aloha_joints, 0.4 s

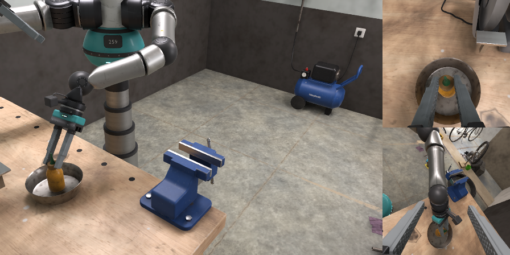R joints 77 62 -37 97 -60 90 -60, 405 -179 399, 20 74 -64, 92 7 38, 80. L joints 80 2 -98 71 -127 50 52, 540 -160 95, 53 -35 -77, -54 -84 2, 26. Torso joints 318. Camera 1312 51 647, -84 18 -50, 18 98 6
[1.393, 0.030, -1.704, 1.240, -2.214, 0.874, 0.902, 0.33, 1.339, 1.087, -0.648, 1.698, -1.044, 1.576, -1.053, 1.00, 0.318]

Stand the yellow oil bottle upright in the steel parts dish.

[1.384, 0.026, -1.706, 1.228, -2.220, 0.866, 0.899, 0.00, 1.339, 1.086, -0.649, 1.694, -1.045, 1.577, -1.055, 1.00, 0.318]
